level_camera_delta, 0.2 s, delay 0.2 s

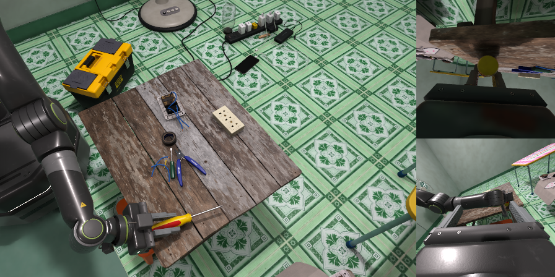R -389 522 40, 75 7 66, 60 34 -72, 110. L -94 700 175, 79 56 25, -32 3 95, 27. Camera 1080, 0 85 53, 100 0 0

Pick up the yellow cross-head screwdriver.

R500500500500500500500 L530442538471466478473
